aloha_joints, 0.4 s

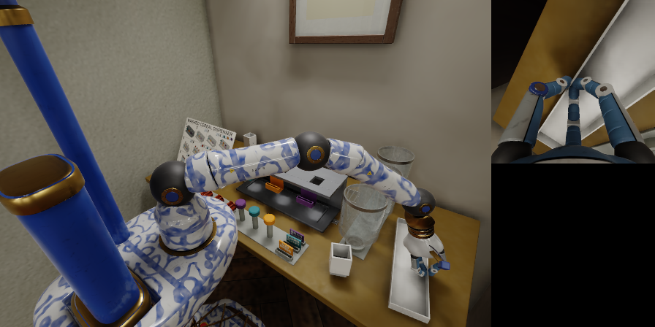R joints 44 77 -19 51 12 39 -150, 451 -561 24, 4 -30 -95, -10 95 -31, 0, tips 0 -10 147, 5 4 146, -5 4 146. Torso joints 580. Base. Camera -202 -452 716, 65 55 -52, 60 -79 -8
[0.768, 1.347, -0.325, 0.884, 0.210, 0.677, -2.625, 0.00, 0.000, -0.010, 0.147, 0.005, 0.004, 0.146, -0.005, 0.004, 0.146, 0.580, 0.000, 0.000, 0.000]

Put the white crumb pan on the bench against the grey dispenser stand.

[0.756, 1.232, -0.325, 0.969, 0.190, 0.701, -2.633, 0.25, 0.000, 0.020, 0.127, -0.025, -0.014, 0.116, 0.025, -0.015, 0.116, 0.580, 0.000, 0.000, 0.000]
